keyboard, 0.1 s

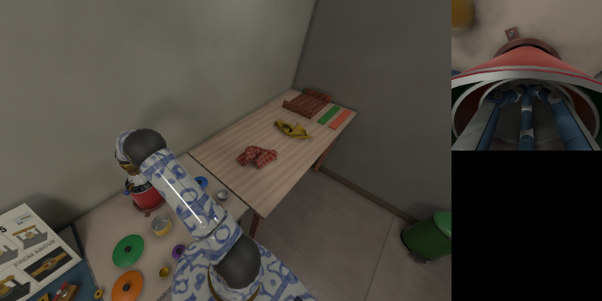R -387 744 471, 1 100 -1, -76 1 65, 0, tips 0 -7 147, 6 5 148, -8 4 147. Base. Head -44 45. Camera 812, 0 71 71, 100 0 0

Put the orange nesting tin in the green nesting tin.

> thumb 0 9 -6 index -12 -7 -10 middle 11 -6 -10
